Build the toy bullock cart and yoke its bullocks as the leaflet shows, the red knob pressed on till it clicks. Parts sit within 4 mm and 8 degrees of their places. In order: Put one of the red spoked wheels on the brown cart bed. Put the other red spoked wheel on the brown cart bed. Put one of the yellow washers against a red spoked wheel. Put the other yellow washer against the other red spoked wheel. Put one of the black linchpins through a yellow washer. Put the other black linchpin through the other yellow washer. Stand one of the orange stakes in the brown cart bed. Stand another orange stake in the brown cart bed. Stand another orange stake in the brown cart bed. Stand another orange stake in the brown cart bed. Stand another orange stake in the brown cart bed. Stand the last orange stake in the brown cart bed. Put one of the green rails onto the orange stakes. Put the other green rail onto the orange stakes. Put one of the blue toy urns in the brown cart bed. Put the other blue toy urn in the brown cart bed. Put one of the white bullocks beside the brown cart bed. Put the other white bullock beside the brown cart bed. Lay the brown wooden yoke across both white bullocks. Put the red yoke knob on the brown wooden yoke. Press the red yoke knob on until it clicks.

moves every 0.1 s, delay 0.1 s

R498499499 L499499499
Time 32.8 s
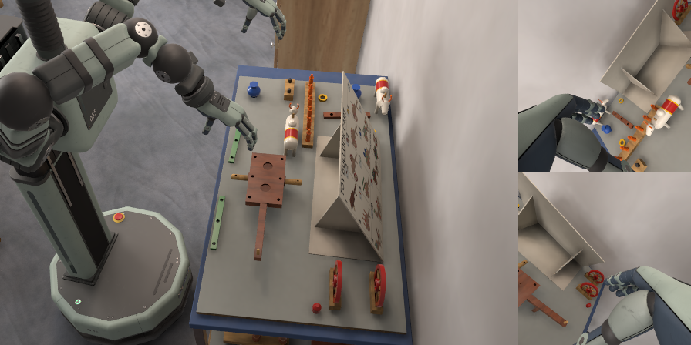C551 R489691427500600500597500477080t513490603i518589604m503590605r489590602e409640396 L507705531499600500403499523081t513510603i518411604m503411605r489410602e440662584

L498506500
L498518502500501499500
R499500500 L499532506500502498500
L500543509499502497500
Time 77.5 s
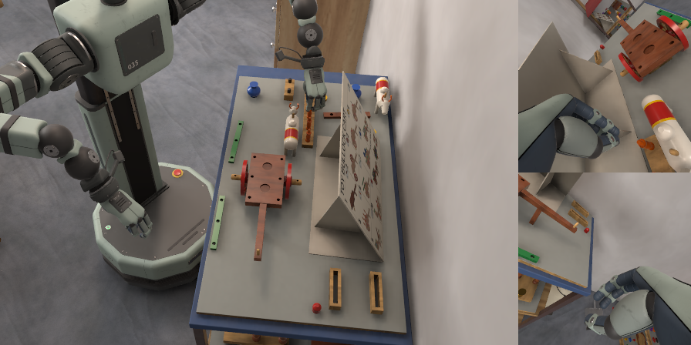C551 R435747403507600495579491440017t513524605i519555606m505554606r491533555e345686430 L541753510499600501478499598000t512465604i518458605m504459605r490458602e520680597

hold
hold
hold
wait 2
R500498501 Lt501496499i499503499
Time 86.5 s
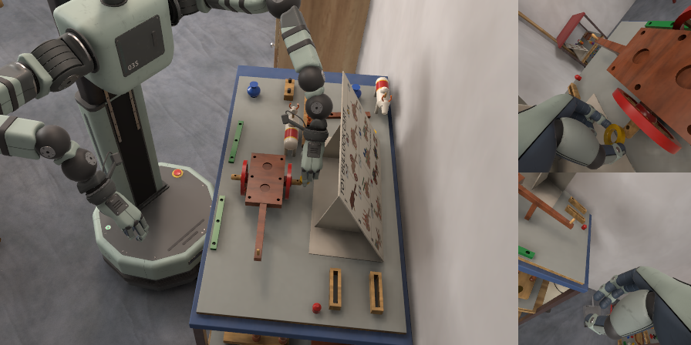C551 R435746403507600494579491440017t513524605i519555606m505554606r491533555e345686430 L536772461497600502510499599014t513478605i513440606m506463558r492465551e521688544

hold
hold
hold
L501499502t502495499i500505499
hold
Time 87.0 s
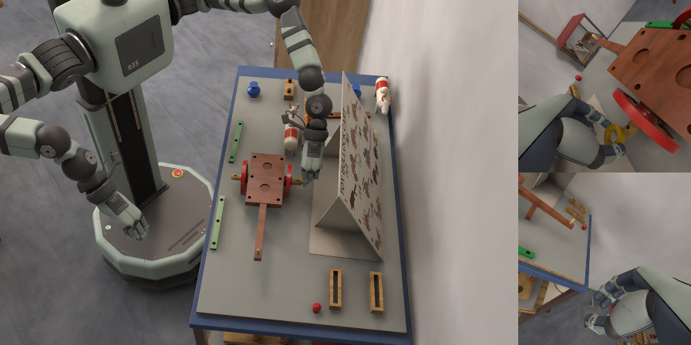C551 R435746403507600494579491440017t513524605i519555606m505554606r491533555e345686430 L536772461497600501510499599014t513478605i513440606m506463558r492465551e521688544

hold
hold
L501501502500500502500t499496499i500504499
L502502502500500504500t499497499
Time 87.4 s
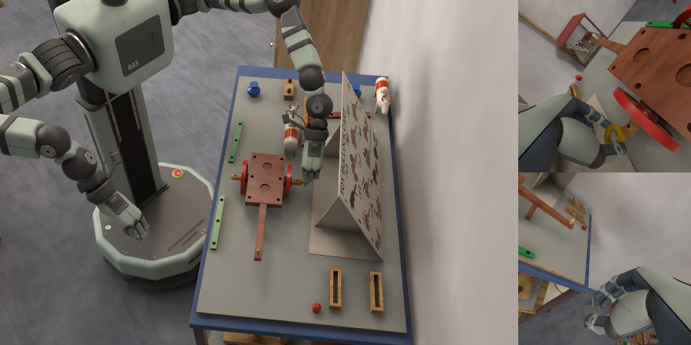C551 R435746403507600494579491440017t513524605i519555606m505554606r491533555e345686430 L536772462497600501510499599014t514478605i512440606m506463558r492465551e521689544

L502502502500500505500i500503499m500500501r500500501
L501501501500500504500
L501504501500500503500t500497500
L501506501500500503500m500500501r500500501
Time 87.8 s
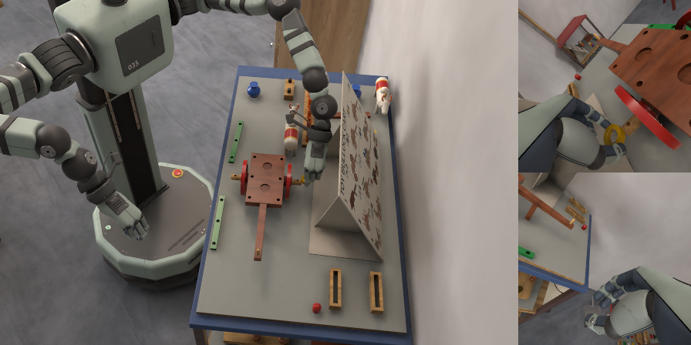C551 R435746403507600494579491440017t513524605i519555606m505554606r491533555e345686430 L537773462491600502510499599014t513479604i512440605m506463558r492465552e521691543

L500507501500500503500
L500507501m500500501
L499506502500500502500i501502500m500500501r500501501
L498505502501499502500
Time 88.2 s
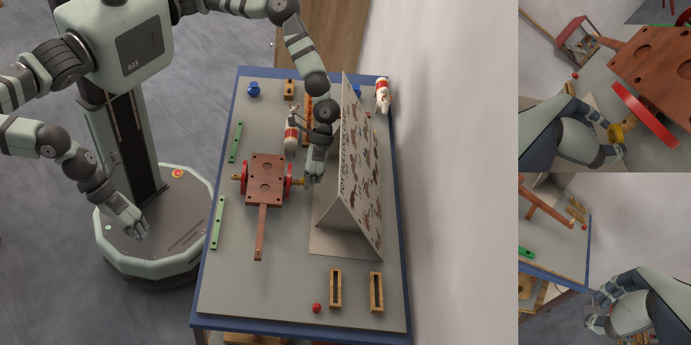C551 R435746403507600494579491440017t513524605i519555606m505554606r491533555e345686430 L537776461487599502510499599015t513479605i512440605m506463559r492465553e521694542

L496504502
L495503502500500501500
L497499502m500500501
L500495502
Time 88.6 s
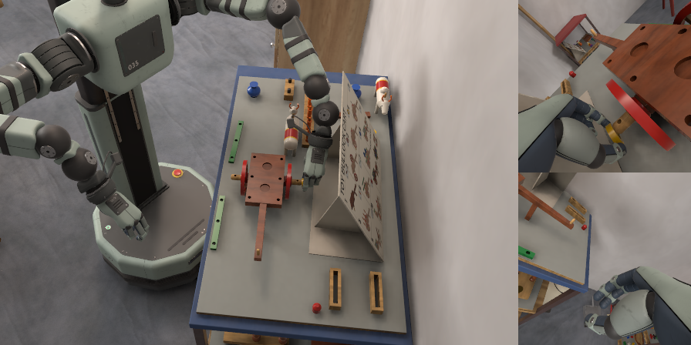C551 R435746403507600494579491440017t513524605i519555606m505554606r491533555e345686430 L536778462485599503510499600015t513478605i513440605m506463560r492466553e521695542

L502495501
hold
hold
hold
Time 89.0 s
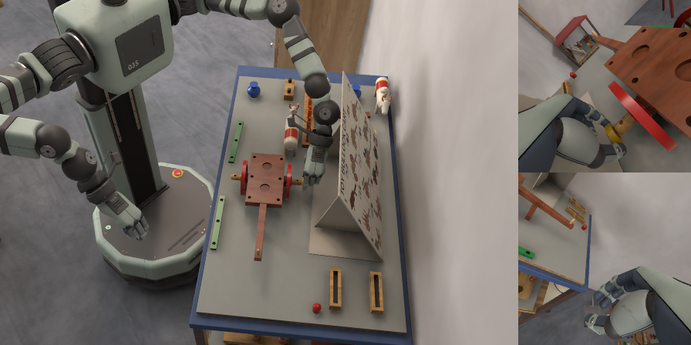C551 R435746403507600494579491440017t513524605i519555606m505554606r491533555e345686430 L536777462485599503510499600015t513478605i513440605m506463561r492466553e521694542

L499499501
L498498501500500502500
L497498502
L496499502500500503500
L496499502500500503500
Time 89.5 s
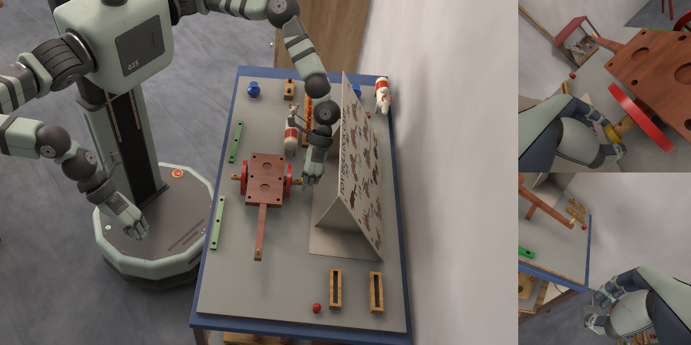C551 R435746403507600494579491440017t513524605i519555606m505554606r491533555e345686430 L535776462482598503510499599015t513478605i513440605m506463561r492466553e521695542

L496500502500500503500
L496499501500500502500
L495499501500500502500
L492499502500500502500
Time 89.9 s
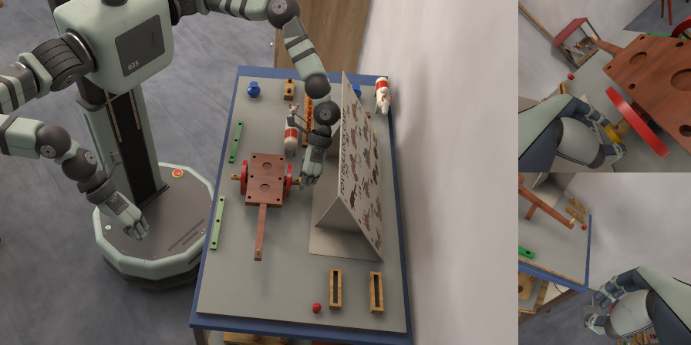C551 R435746403507600494579491440017t513524605i519555606m505554606r491533555e345686430 L534776462479598503510499599015t513478605i513440605m506463561r492466553e521695542

L490499503
L489499502
L489499502
L492500502
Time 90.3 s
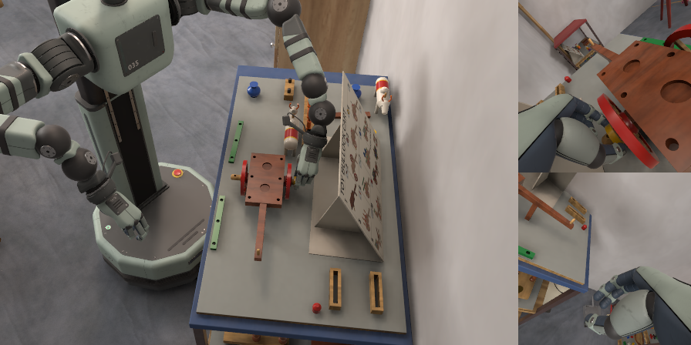C551 R435746403507600494579491440017t513524605i519555606m505554606r491533555e345686430 L529776462478597503510499599015t513478605i513440605m506463561r492466553e521694543

hold
hold
hold
hold
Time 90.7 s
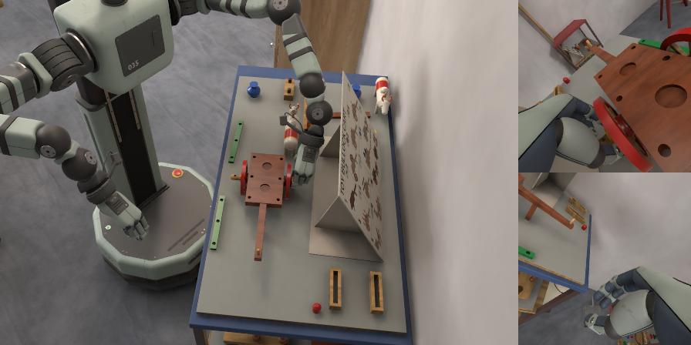C551 R435746403507600494579491440017t513524605i519555606m505554606r491533555e345686430 L529776463478597503510499600016t513479605i513439606m506463561r492466553e522694543

Lt500499500i500501500
Lt500499500i500501500
Lt500501500i500499500
hold
Lt500502500i500498500
hold
Lt500505500i500496500
Lt500506500i500497500m500500501r500500501
Lt500505500i500499500
Lm500500501r500500502
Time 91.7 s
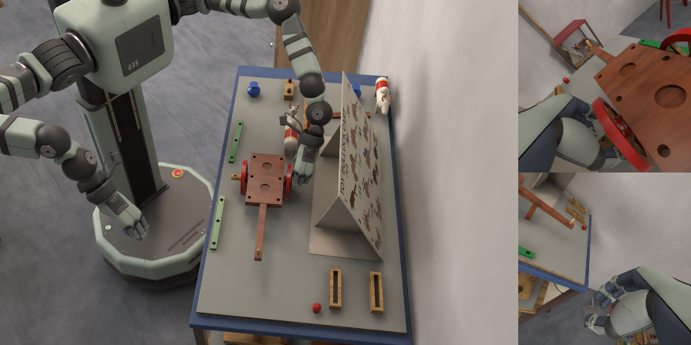C551 R435746403507600494579491440017t513524605i519555606m505554606r491533555e345686430 L529777463478597504510499600023t512484605i513435606m506463561r492466554e522694543

hold
Lm500500501
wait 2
L500489503500499500500
L501479507500497499500
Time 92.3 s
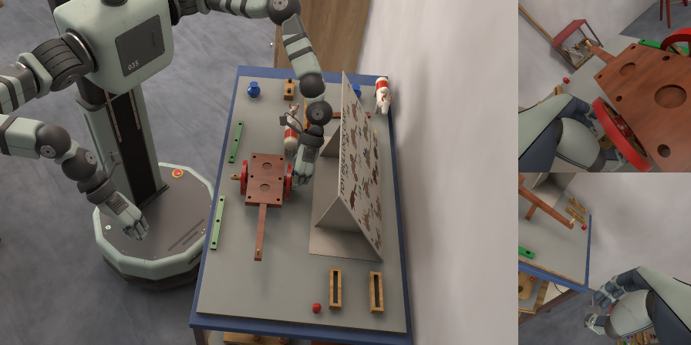C551 R435746403507600494579491440017t513524605i519555606m505554606r491533555e345686430 L528775463477597504509498600024t512486605i513436606m506463562r492466556e522693544

L505475517500492497500
L507479527501486496500
L510479533501483496500e505481537
L511478536501482495500e503482540
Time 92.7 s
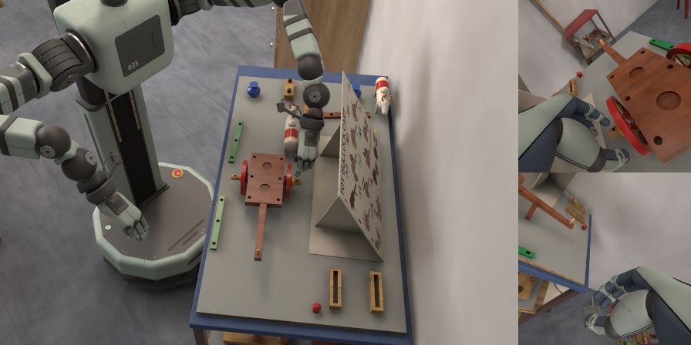C551 R435746403507600494579491440017t513524605i519555606m505554606r491533555e345686430 L532766472482598501492498600024t512486605i513436606m506463562r492466556e524684556

L512478540501482495500e501484543
L513479545501483495500
L515482549501485496500
L517485551501488497500
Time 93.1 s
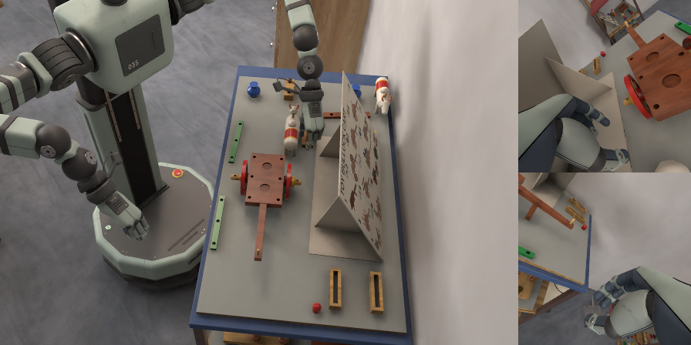C551 R435746403507600494579491440017t513524605i519555606m505554606r491533555e345686430 L538758489490599498468498595024t512486605i513436606m506463562r492466556e524677576

L518489553501492498500
L519491553501494498500
L520491552501495499500
L523489551501495499500
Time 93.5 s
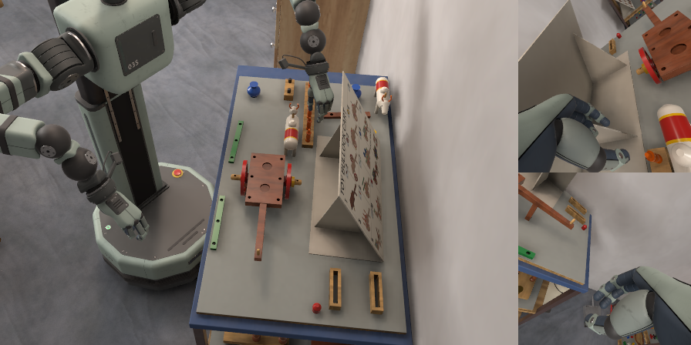C551 R435746403507600494579491440017t513524605i519555606m505554606r491533555e345686430 L547753510493600498459499591024t512486605i513436606m506463562r492466556e520678595

L527487548501495499500e488513535
L531485544501494498500
L534483540501493498500
L537481536501492498500
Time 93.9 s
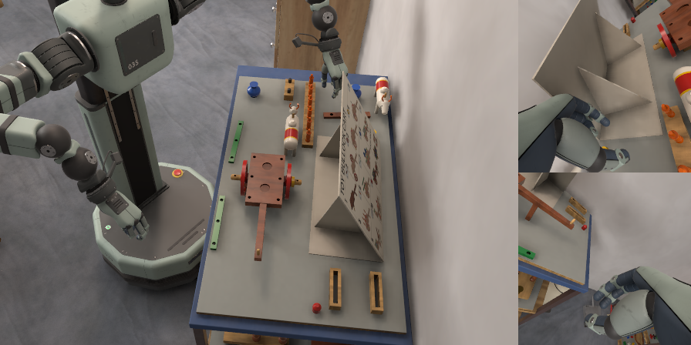C551 R435746403507600494579491440017t513524605i519555606m505554606r491533555e345686430 L560748528495600498451499587024t512486605i513436606m506463562r492466556e515683608

L539480534501492498500
L539480533501493498500
L538480531501493498500
L535481529501493498500
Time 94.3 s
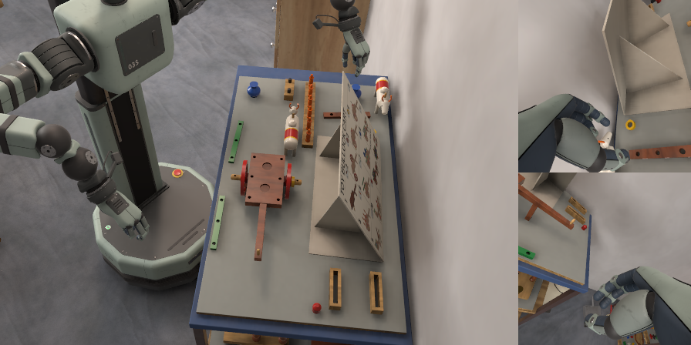C551 R435746403507600494579491440017t513524605i519555606m505554606r491533555e345686430 L577740541498600499442500581024t512486605i513436606m506463562r492466556e515681608

L528485524501494498500
L519489517501496498500
L510493509
hold
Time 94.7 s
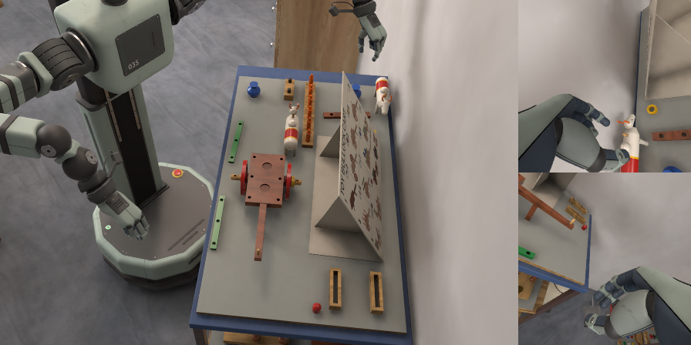C551 R435746403507600494579491440017t513524605i519555606m505554606r491533555e345686430 L587735549500600499437500578024t512486605i513436606m506463562r492466556e515679606

hold
hold
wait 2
L497499500
hold
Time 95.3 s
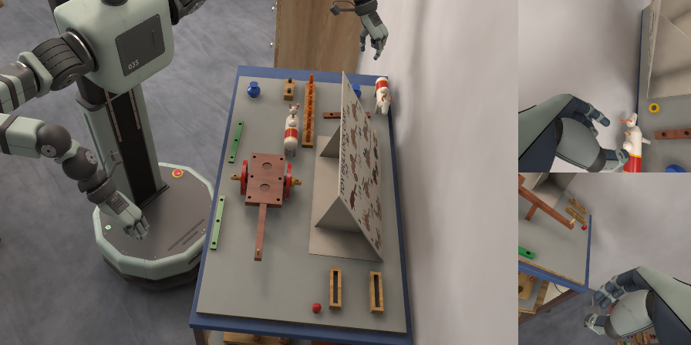C551 R435746403507600494579491440017t513524605i519555606m505554606r491533555e345686430 L587735549500600500437500578024t512486605i513436606m506463562r492466556e515678606

hold
hold
L499500500 B501499500
B505493500
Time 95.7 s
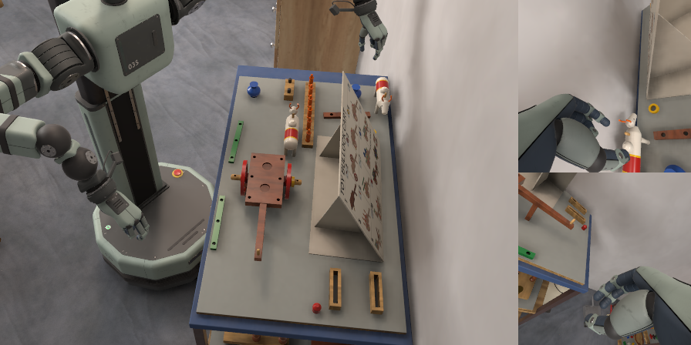C551 R435746403507600494579491440017t513524605i519555606m505554606r491533555e345686429 L586735548500600500437500578024t512486605i513436606m506463562r492466556e515679606

B514482501
B524470502
B532461502
B535456502
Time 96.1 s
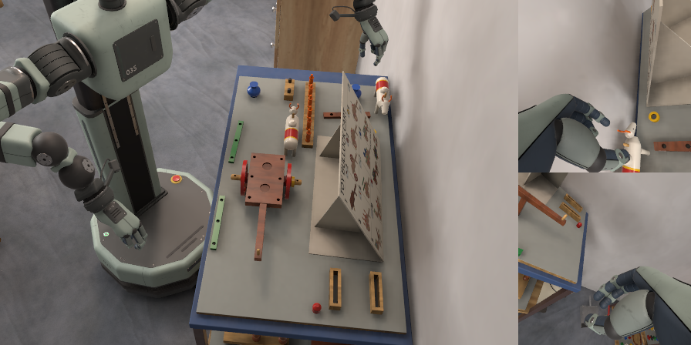C551 R435746390507600494580491440017t513524605i519555606m505554606r491533555e345686415 L585735536500600499437500577024t512486605i513436606m506463562r492466556e514678592

B535455503
B532459503
B525468502
B516480501
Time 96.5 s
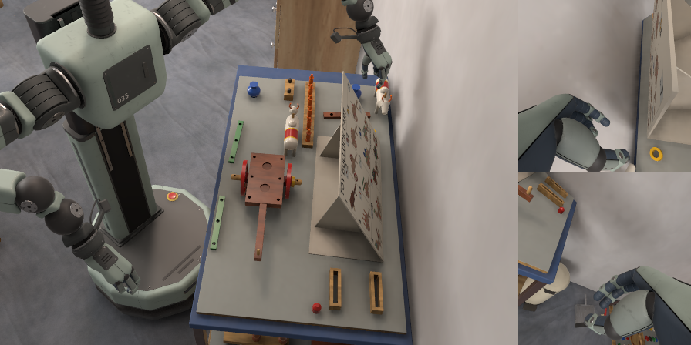C551 R434747367507600495580491441017t513524605i519555606m505554606r491533555e344686394 L584735514500600500436500577024t512486605i513436606m506463562r492466556e512679572

hold
hold
hold
R499499501500501500500
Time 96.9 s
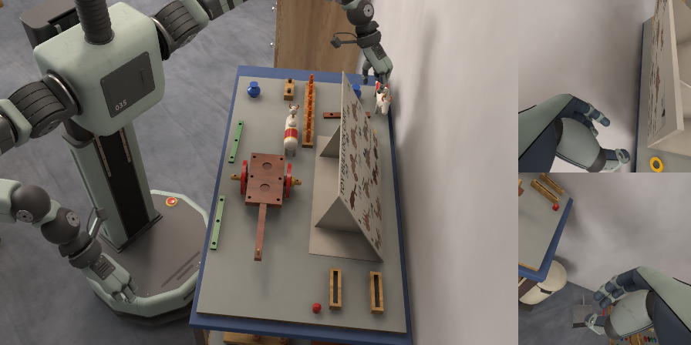C551 R434746367507600494580491441017t513524605i519555606m505554606r491533555e344686391 L584735514500600499436501577024t512486605i513436606m506463562r492466556e512679570

R499502497
hold
hold
hold
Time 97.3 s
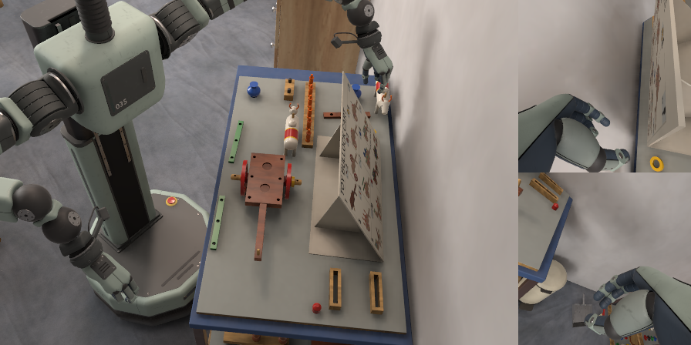C551 R434747365507600495580491440017t513524605i519555606m505554606r491533555e344686391 L584735513500600500436500577024t512486605i513436606m506463562r492466556e512678569

hold
hold
L509499506
L518502512501501501500t500501500i500499500
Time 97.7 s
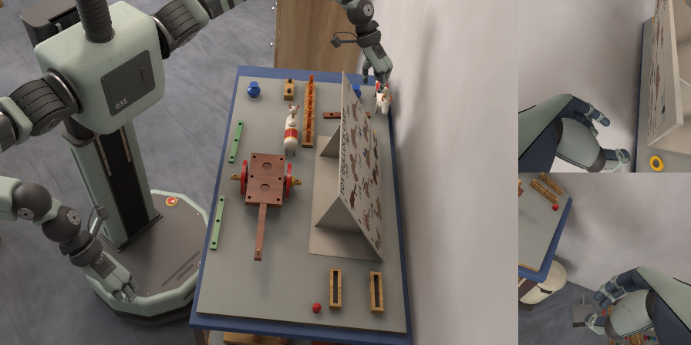C551 R434746366507600494580491440017t513524605i519555606m505554606r491533555e344686391 L585735514500600500436500577024t512486605i513436606m506463562r492466556e512678569

L519517513
L513535509
L508547507
L504551504500500500500
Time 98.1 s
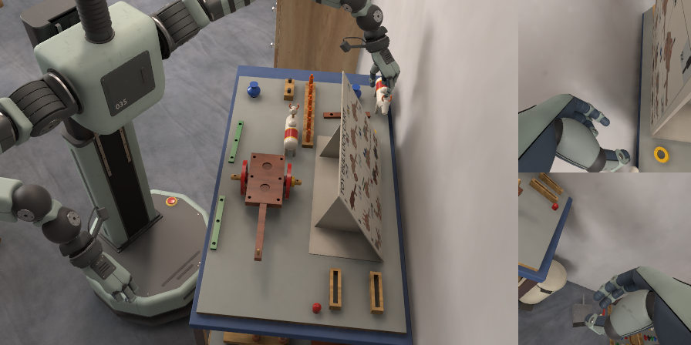C551 R434746366507600495580491440017t513524605i519555606m505554606r491533555e344686391 L592747518498600501437499578025t512487605i513435606m506463562r492466556e516682564

L502553503
L501553502
L502551502501500499500
L502547502
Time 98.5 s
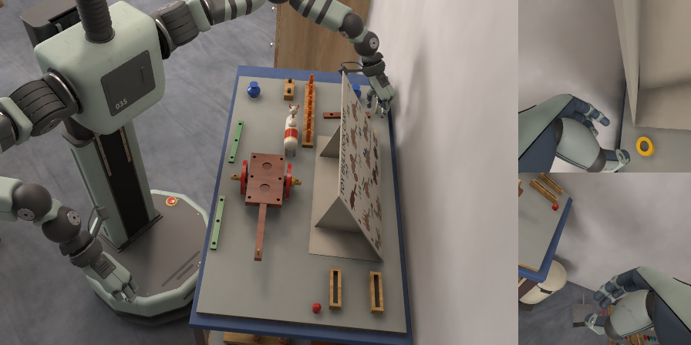C551 R434746366507600495580491440017t513524605i519555606m505554606r491533555e344686391 L593770519498600501437498578025t512487605i513435606m506463562r492466556e519692561

L501537501
L499526501
L498512500
L498503500
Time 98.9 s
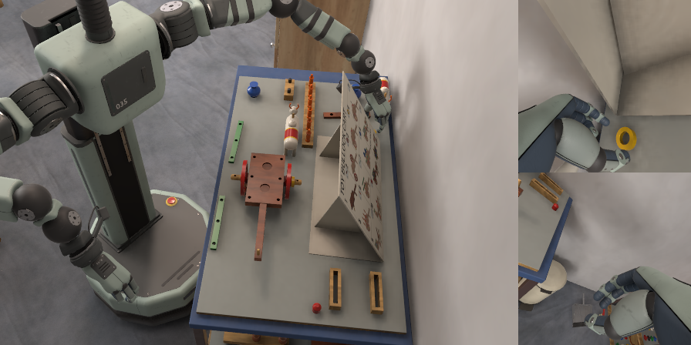C551 R434746366507600495580491440017t513524605i519555606m505554606r491533555e344686391 L593782519498600501437498578025t512487605i513435606m506463562r492466556e521698558

hold
L499499501
L499500501
L499505499
L499511498499500499500
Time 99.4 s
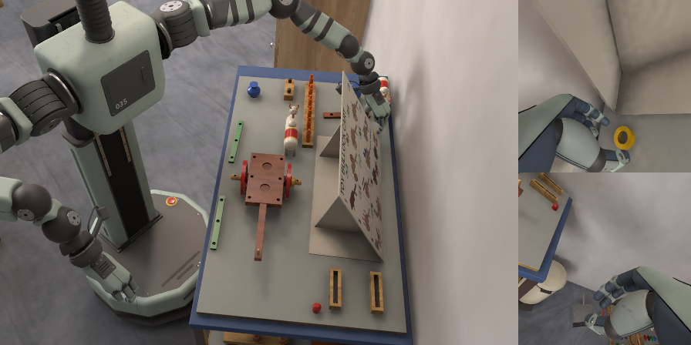C551 R434746366507600495580491440017t513524605i519555606m505554606r491533555e344686391 L593782519499600501437498578025t512487605i513435606m506463562r492466556e521699557

L499513499
L499511500
L499506500
hold
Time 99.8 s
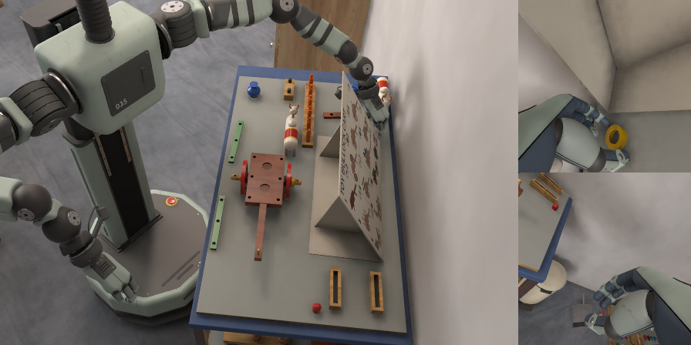C551 R434746366507600495580491440017t513524605i519555606m505554606r491533555e344686391 L593787518499600500437499578025t512487605i513435605m506463562r492466556e521702556

Li500499500
Lt500497500i500502500
Lt500494500i500505500
hold
Lt500494500i500506500
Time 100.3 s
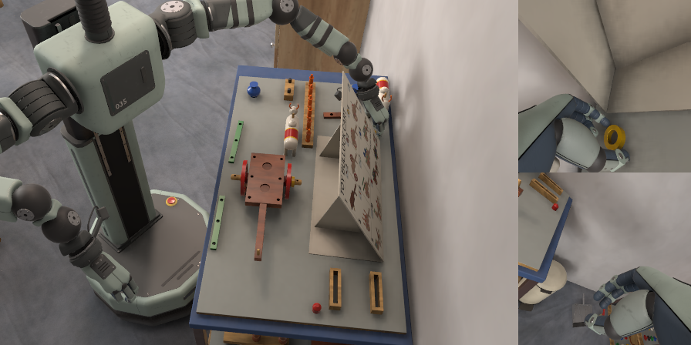C551 R434746366507600495580491440017t513524605i519555606m505554606r491533555e344686391 L593787518499600500437499578022t512485605i513438606m506463562r492466556e521702556

L499501501t500493500i500506500
Li500506500
Lt500492499i500506500
Lt500491499i500507500
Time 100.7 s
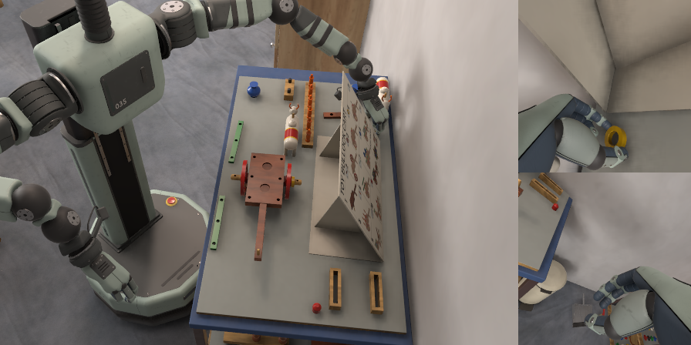C551 R434746366507600495580491440017t513524605i519555606m505554606r491533555e344686391 L593787518499600500437499578017t512482605i513443606m506463562r492466556e521702556

Lt501492498i501505498m500500499r500500499
Li501505498m500500497r500500498
Lr500500497
Lm500500497
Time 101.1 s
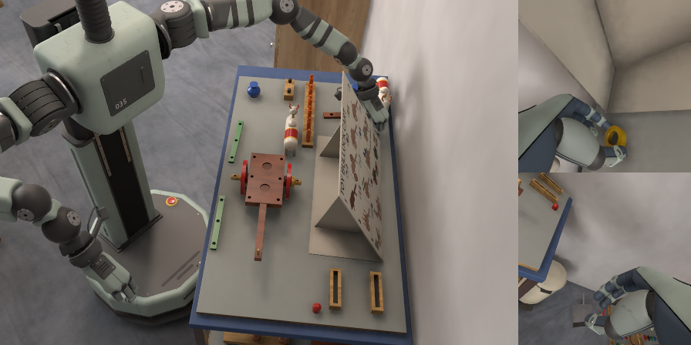C551 R434746366507600495580491440017t513524605i519555606m505554606r491533555e344686391 L593787518499600500437499578015t512481605i513443605m506463560r492466553e521702556

Lm500500498r500500498
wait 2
L497489501500501500500
L495477500500502500500m500500499r500499499
L491462499500504499500e493479517
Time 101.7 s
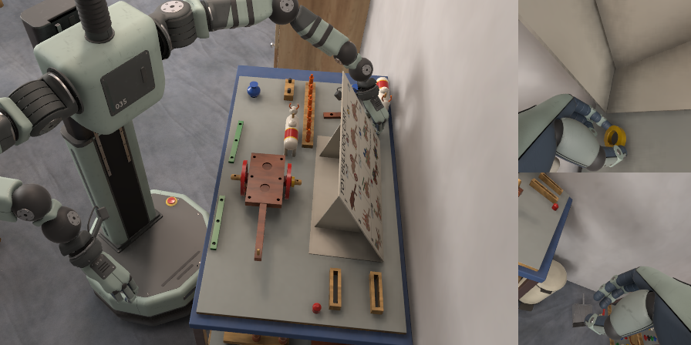C551 R434746366507600495580491440017t513524605i519555606m505554606r491533555e344686391 L593785518499600500438499578015t512481605i513443605m506463558r492466552e521699558

L487453498501505499500
L485446498501506498500
L484445498502506498500
L484444498502506499500
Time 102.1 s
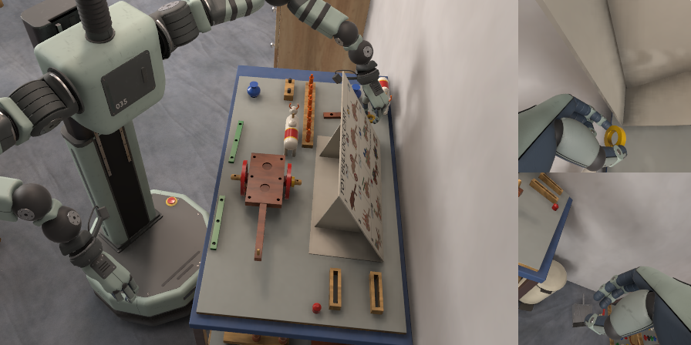C551 R434746366507600495580491440017t513524605i519555606m505554606r491533555e344686391 L588766518502600501444500583015t512481605i513443605m506463557r492465551e516688567

L484444497502507499500
L485443498501507499500
L484443498501507499500e491483506
L482443496501507498500
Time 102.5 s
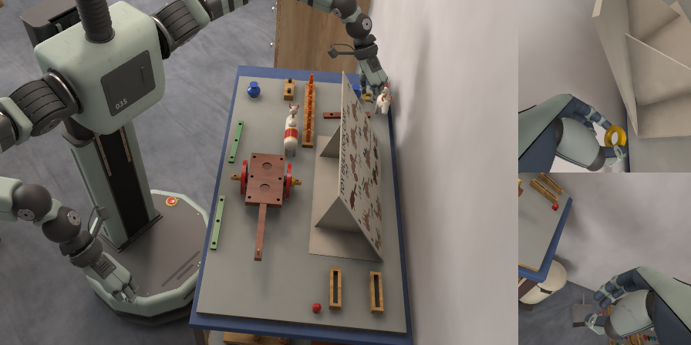C551 R434746366507600495580491440017t513524605i519555606m505554606r491533555e344686391 L582743517505600503452500587015t512481605i513443605m506463557r492465551e511681572

L480446492502507498500
L474452484502508498500
L467461475501509498500e495487499
L462474467501510498500e499498500
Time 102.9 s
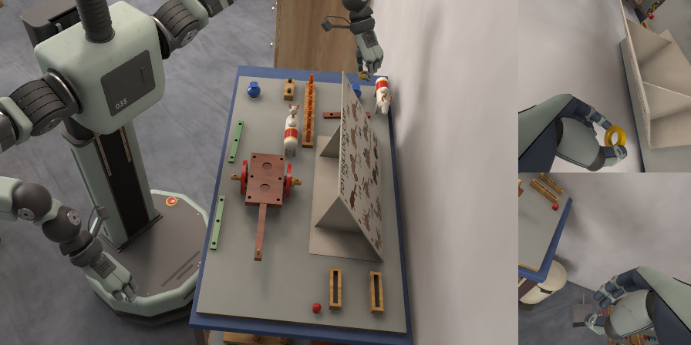C551 R434746366507600495580491440017t513524605i519555606m505554606r491533555e344686391 L573722512509600504461499592015t512481605i513443605m506463557r492465551e508674573

L460486463501509497500e502502499
L460494460500509497500e502500497
L460497459500509497500e502495494
L459498459500509498500
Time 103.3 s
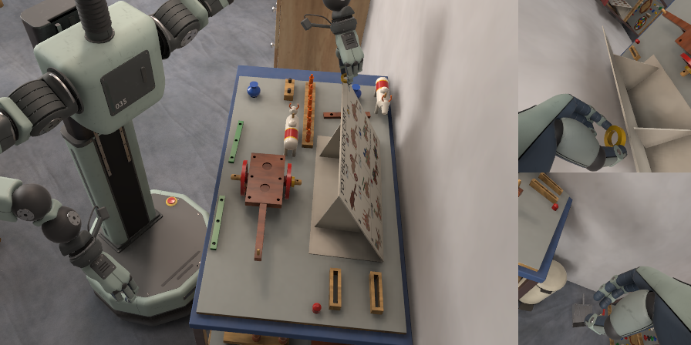C551 R434746366507600495580491440017t513524605i519555606m505554606r491533555e344686391 L557717497514599504474500597015t512481605i513443605m506463557r492465551e508674572

L459497458500509498500
L459498459500508497500
L459498459500508497500
L459498459500509497500
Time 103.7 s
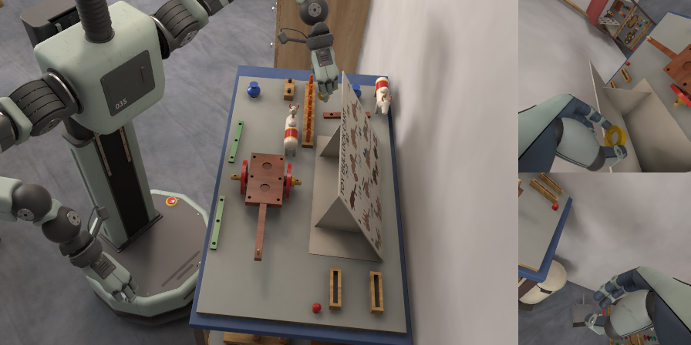C551 R434746366507600495580491440017t513524605i519555606m505554606r491533555e344686391 L540716480518598503486500599015t512481605i513443605m506463557r492465551e509667566

L460498459499509497500
L460499459499509497500
L459501460500509498500e502484466
L459506461500509498500e500484463
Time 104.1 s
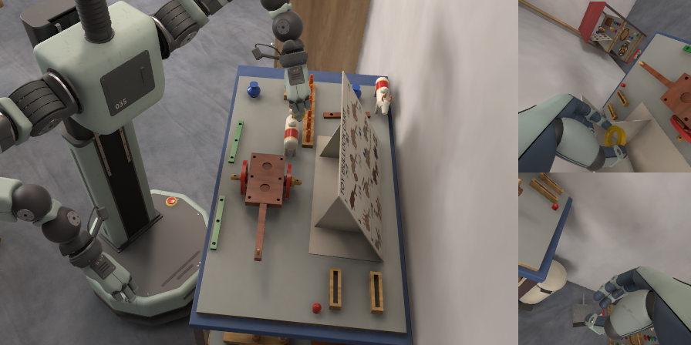C551 R434746366507600495580491440017t513524605i519555606m505554606r491533555e344686391 L524716463523597500499500600015t512481605i513443605m506463557r492465551e509659553

L460513462500509497500
L461520465499509497500
L463527468499509497500
L465533472499509497500
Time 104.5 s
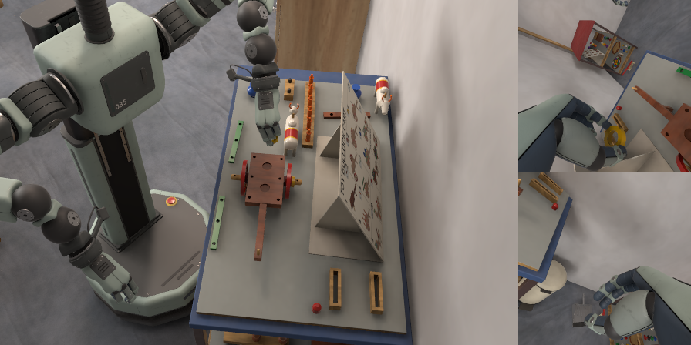C551 R434746366507600495580491440017t513524605i519555606m505554606r491533555e344686391 L507722447526596497511500599015t512481605i513443605m506463557r492465551e508655536

L466536473499508497500
L466537474499508497500
L466537474499508497500
L466537474499508497500e499518451
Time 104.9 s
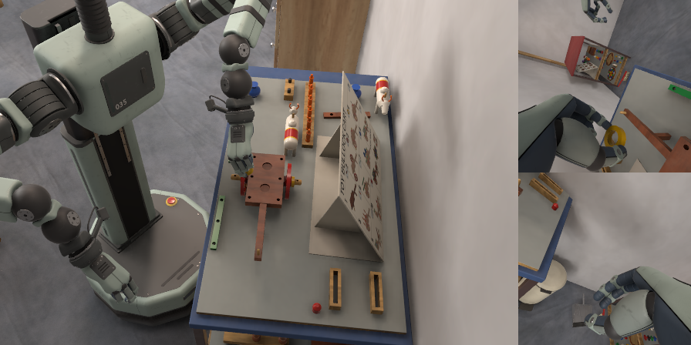C551 R434746366507600495580491440017t513524605i519555606m505554606r491533555e344686391 L493737436530595493523500597015t512481605i513443605m506463557r492465551e508657517

L467537474499508497500
L468536476499508498500
L471533478500508498500
L476526482499506498500
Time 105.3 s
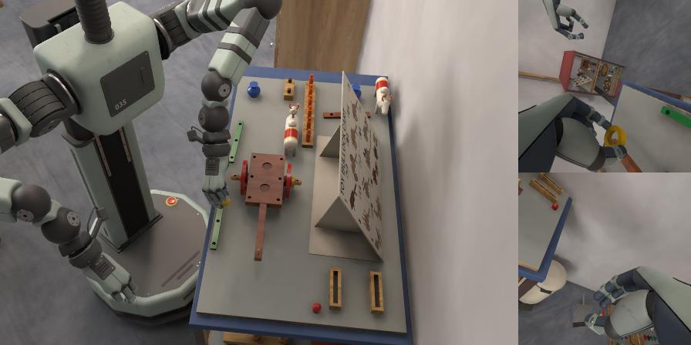C551 R434746366507600495580491440017t513524605i519555606m505554606r491533555e344686391 L479753425532594489534500594015t512481605i513443605m506463557r492465551e504665498

L483519488499504498500
L490510495
hold
L500499501
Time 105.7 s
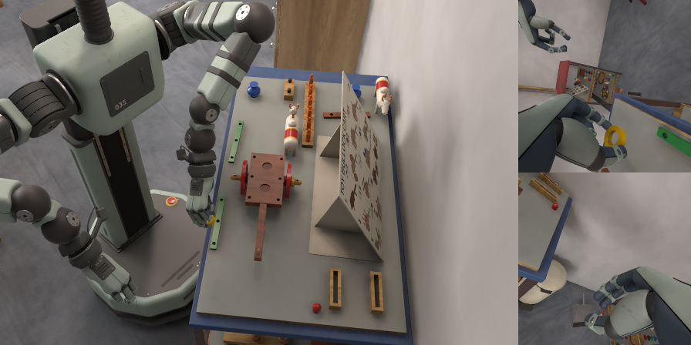C551 R434746366507600495580491440017t513524605i519555606m505554606r491533555e344686391 L472760420533593487539499592015t512481605i513443605m506463557r492465551e502669491

hold
B499500501
B495502510
B487506526
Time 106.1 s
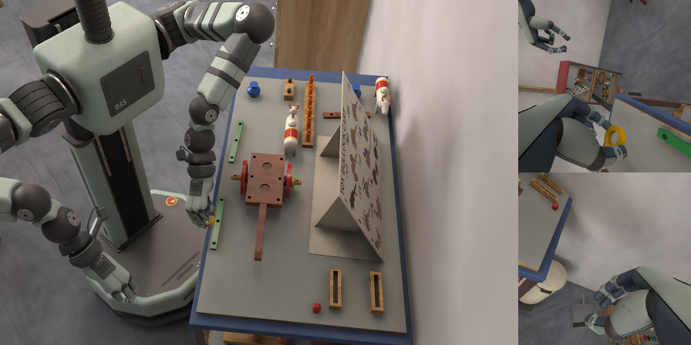C551 R434746366507600495580491440017t513524605i519555606m505554606r491533555e345686391 L473760420533593487539499592015t512481605i513443605m506463557r492465551e501669493

B477511544
B469514558
B465515565
B465514565
